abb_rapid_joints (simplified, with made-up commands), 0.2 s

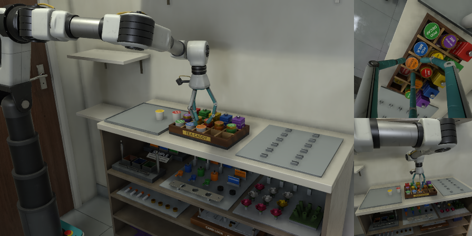R joints 78 84 -97 99 85 -71 20, 439 -597 79, 0 0 -100, 100 -8 0, 48, tips 0 -31 199, 26 15 200, -26 15 199. Torso joints 498. Base. Camera -709 -1269 604, 77 53 -36, 55 -83 -4
MoveAbsJ [78.2,84.4,-97.4,98.9,85.0,-71.3,20.2], v10, fine, tool0;
g_MoveTo 48.1;
Set_thumb [0.0,-30.7,199.3];
Set_index [26.2,15.2,199.6];
Set_middle [-26.4,15.2,199.5];
Set_torso [498.3];
Set_base [0.0,0.0,0.0];

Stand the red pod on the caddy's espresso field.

MoveAbsJ [79.8,82.2,-95.3,101.6,84.8,-75.4,24.8], v200, fine, tool0;
g_MoveTo 52.4;
Set_thumb [0.0,-32.7,199.3];
Set_index [28.2,16.2,199.6];
Set_middle [-28.4,16.2,199.5];
Set_base [0.0,0.2,0.0];
